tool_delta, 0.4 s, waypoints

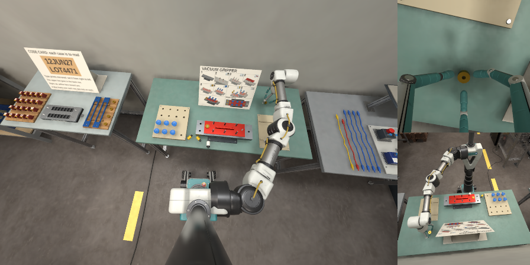R 549 921 629, 2 100 8, -91 -2 41, 44, tips 0 -28 199, 24 14 199, -24 14 199. Base. Camera 955, 0 93 36, 100 1 0

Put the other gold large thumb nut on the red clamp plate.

R501499519500500500499t500500500i500500500m500500500
